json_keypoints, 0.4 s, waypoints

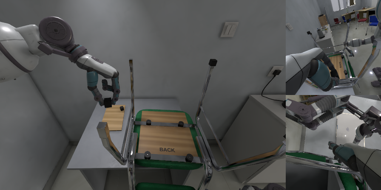R 441 -319 696, 62 69 -37, -61 72 33, 0, tips 83 118 98, 33 101 130, 7 105 137. L 580 131 1123, -24 -4 -97, -19 98 0, 8, tips 25 -38 153, 27 -77 155, 9 -56 78. Base. Head 0 35. Camera 227 0 1397, 81 0 -58, 0 -100 0
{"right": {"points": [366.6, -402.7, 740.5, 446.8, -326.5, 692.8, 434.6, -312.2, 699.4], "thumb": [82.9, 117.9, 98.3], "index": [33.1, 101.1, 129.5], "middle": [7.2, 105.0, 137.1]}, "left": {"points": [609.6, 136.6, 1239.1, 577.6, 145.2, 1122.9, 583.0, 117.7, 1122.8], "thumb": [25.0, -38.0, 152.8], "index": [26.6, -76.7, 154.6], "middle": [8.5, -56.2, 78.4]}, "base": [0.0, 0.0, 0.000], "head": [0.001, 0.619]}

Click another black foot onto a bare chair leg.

{"right": {"points": [366.7, -402.6, 740.7, 446.9, -326.5, 693.0, 434.7, -312.1, 699.6], "thumb": [83.7, 118.0, 98.6], "index": [33.5, 101.2, 129.9], "middle": [7.2, 105.2, 137.1]}, "left": {"points": [502.5, 101.4, 1345.2, 471.2, 111.9, 1229.4, 471.4, 91.9, 1229.3], "thumb": [29.4, -65.1, 143.6], "index": [28.7, -50.3, 144.1], "middle": [8.6, -56.2, 78.3]}, "base": [0.1, 0.0, 0.000]}
